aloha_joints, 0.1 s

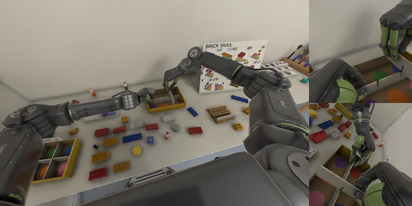R joints 79 51 -81 77 121 -70 -68, 520 -227 81, 1 8 -100, 7 99 8, 0, tips 16 40 124, 25 52 125, 8 53 125, -10 43 56, -22 42 50. L joints 75 18 -96 101 28 -52 107, 494 -113 40, 3 -52 -85, -99 11 -10, 0, tips 15 -41 124, 23 -55 125, 6 -53 125, -10 -43 56, -22 -42 51. Torso joints 336. Base. Head -15 51. Camera 96 -22 518, 60 -16 -78, -26 -97 0
[1.310, 0.321, -1.669, 1.759, 0.488, -0.903, 1.860, 0.00, 0.015, -0.041, 0.124, 0.023, -0.055, 0.125, 0.006, -0.053, 0.125, -0.010, -0.043, 0.056, -0.022, -0.042, 0.051, 1.383, 0.897, -1.417, 1.350, 2.117, -1.213, -1.189, 0.00, 0.016, 0.040, 0.124, 0.025, 0.052, 0.125, 0.008, 0.053, 0.125, -0.010, 0.043, 0.056, -0.022, 0.042, 0.050, 0.336, 0.000, 0.000, 0.000, -0.264, 0.894]

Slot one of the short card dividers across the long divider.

[1.310, 0.321, -1.669, 1.759, 0.487, -0.903, 1.860, 0.00, 0.014, -0.056, 0.119, 0.022, -0.048, 0.123, 0.005, -0.044, 0.121, -0.011, -0.042, 0.056, -0.021, -0.042, 0.051, 1.372, 0.895, -1.416, 1.346, 2.115, -1.207, -1.198, 0.00, 0.019, 0.059, 0.116, 0.021, 0.043, 0.121, 0.005, 0.044, 0.120, -0.010, 0.043, 0.056, -0.021, 0.041, 0.051, 0.336, 0.000, 0.000, 0.000, -0.263, 0.894]
